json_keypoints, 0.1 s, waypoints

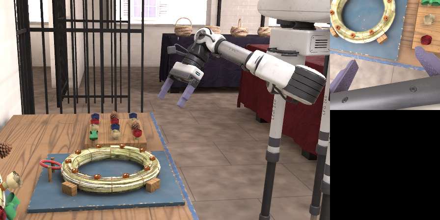R 674 -6 194, 56 7 -82, 13 -99 0, 110. Base. Camera 1174 1117 482, -38 -89 -26, -92 39 2
{"arm": {"points": [606.6, -14.0, 293.0, 666.0, 58.9, 194.1, 682.5, -70.1, 194.4]}, "base": [0.0, 0.0, 0.000]}

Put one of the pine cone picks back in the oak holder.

{"arm": {"points": [616.6, -62.6, 274.4, 691.9, 6.9, 184.3, 699.4, -122.8, 184.1]}, "base": [0.4, -0.3, 0.000]}
